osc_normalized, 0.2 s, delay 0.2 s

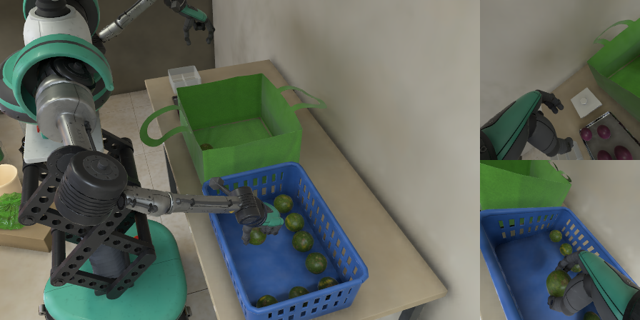R 395 -397 111, -15 6 -99, 86 49 -11, 46, tips 15 15 124, 24 74 125, 6 77 125, -10 41 58, -21 40 53. L 446 388 268, -1 0 -100, -100 1 1, 57, tips 15 -11 124, 24 -82 126, 6 -83 125, -10 -41 66, -21 -40 59. Base. Camera 146 -1065 990, 22 72 -66, 95 -30 0

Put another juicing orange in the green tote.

[0.052, 0.245, 0.153, -0.013, 0.009, -0.025, 0.35, 0.000, 0.000, 0.000, 0.000, 0.000, 0.000, 0.000, 0.000, 0.000, 0.001, 0.006, -0.006, -0.002, 0.006, -0.005, 0.000, 0.000, 0.000, 0.000, 0.000, 0.000, -0.19, 0.000, 0.000, 0.000, 0.000, 0.000, 0.000, 0.000, 0.000, 0.000, 0.000, 0.000, 0.000, 0.000, 0.000, 0.000, 0.000, 0.000, 0.000]
